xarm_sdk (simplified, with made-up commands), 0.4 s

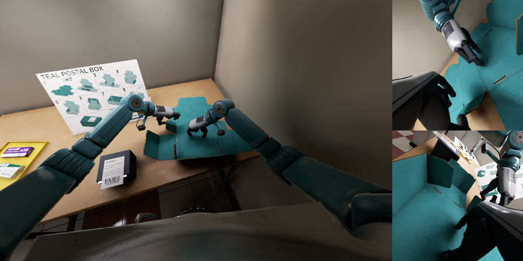R 494 -49 858, 2 -1 -100, 24 97 0, 33, tips 15 14 125, 15 80 125, 6 43 74. L 575 86 886, 20 -7 -98, -25 96 -12, 26, tips 16 -19 106, 16 -76 107, 6 -44 74. Base. Head -6 54. Camera 118 -6 1416, 59 -6 -81, -10 -99 0
right.set_servo_cartesian([494.3, -49.3, 857.6, -179.8, 1.0, 165.9])
right.set_gripper_position(291)
right.move_thumb(15.4, 13.9, 125.0)
right.move_index(15.0, 80.0, 125.3)
right.move_middle(6.3, 43.5, 74.4)
left.set_servo_cartesian([575.0, 85.7, 885.9, -173.2, 10.2, -164.1])
left.set_gripper_position(226)
left.move_thumb(16.2, -19.3, 105.6)
left.move_index(16.2, -76.0, 107.2)
left.move_middle(6.2, -43.6, 74.2)
base.move(0.0, 0.0, 0.0)
head.move(-5.8, 53.9)

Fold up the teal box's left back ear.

right.set_servo_cartesian([489.1, -52.6, 836.3, -179.2, 0.1, 166.0])
right.set_gripper_position(264)
right.move_thumb(18.5, 18.2, 125.3)
right.move_index(16.0, 81.3, 125.7)
right.move_middle(6.3, 43.5, 74.7)
left.set_servo_cartesian([574.6, 41.6, 898.9, -172.9, 9.9, -163.8])
left.set_gripper_position(229)
left.move_thumb(17.2, -18.3, 105.6)
left.move_index(16.1, -75.5, 107.6)
left.move_middle(6.2, -43.2, 74.2)
